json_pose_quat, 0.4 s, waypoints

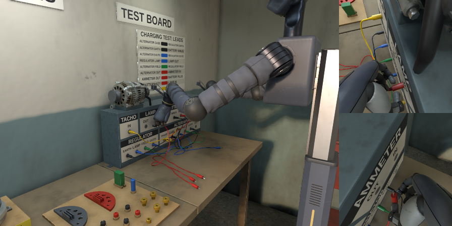R 620 -176 170, 39 56 -74, 13 -82 -55, 1, tips 18 35 106, 19 57 107, 7 45 62, -10 43 55, -22 42 50. L 648 184 179, 48 -50 -72, 3 -82 58, 8, tips 18 -30 106, 18 -64 108, 7 -43 68, -10 -42 58, -22 -41 53. Base. Camera -129 1115 496, 59 -78 -21, -80 -60 0
{"right": {"position": [0.620, -0.176, 0.170], "rotation": [0.298, -0.932, -0.001, -0.208], "gripper": 0.001, "thumb": [0.018, 0.035, 0.106], "index": [0.019, 0.057, 0.107], "middle": [0.007, 0.045, 0.062], "ring": [-0.010, 0.043, 0.055], "little": [-0.022, 0.042, 0.050]}, "left": {"position": [0.648, 0.184, 0.179], "rotation": [0.291, 0.924, 0.087, 0.230], "gripper": 0.008, "thumb": [0.018, -0.030, 0.106], "index": [0.018, -0.064, 0.108], "middle": [0.007, -0.043, 0.068], "ring": [-0.010, -0.042, 0.058], "little": [-0.022, -0.041, 0.053]}, "base": [0.000, 0.000, 0.000]}

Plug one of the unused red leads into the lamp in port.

{"right": {"position": [0.551, -0.169, 0.164], "rotation": [0.301, -0.918, -0.208, -0.149], "gripper": 0.000, "thumb": [0.019, 0.047, 0.101], "index": [0.022, 0.044, 0.097], "little": [-0.021, 0.042, 0.051]}, "left": {"position": [0.623, 0.200, 0.222], "rotation": [0.296, 0.934, 0.003, 0.199], "thumb": [0.018, -0.030, 0.107], "middle": [0.007, -0.043, 0.074], "ring": [-0.010, -0.040, 0.064], "little": [-0.021, -0.039, 0.059]}}
